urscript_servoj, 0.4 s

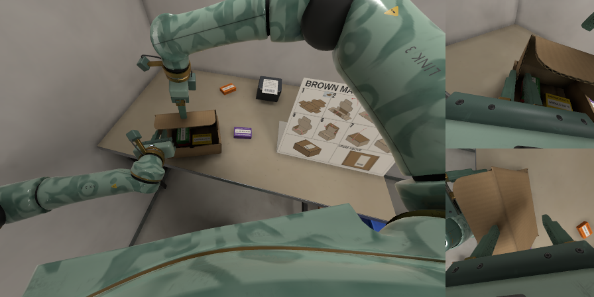R joints 112 0 -113 72 125 -76 3, 543 52 1000, 17 10 -98, 98 -5 17, 83. L joints 59 44 -95 123 6 -95 128, 501 153 913, 94 -3 -34, -2 -100 4, 16. Torso joints 330. Base. Camera 136 -12 1351, 51 -9 -85, -17 -98 0
servoj([1.9491, -0.0023, -1.9726, 1.2640, 2.1843, -1.3192, 0.0528]) # right
rq_move(64) # right
servoj([1.0227, 0.7613, -1.6594, 2.1418, 0.1082, -1.6615, 2.2400]) # left
rq_move(218) # left
set_torso([0.330])
set_base([0.000, 0.000, 0.0000])

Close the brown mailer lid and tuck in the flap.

servoj([1.9373, -0.0042, -1.9767, 1.2636, 2.1683, -1.3076, 0.0540]) # right
servoj([1.0319, 0.8461, -1.6882, 2.2560, 0.0918, -1.6473, 2.1545]) # left
rq_move(185) # left
set_base([0.000, 0.000, -0.0001])
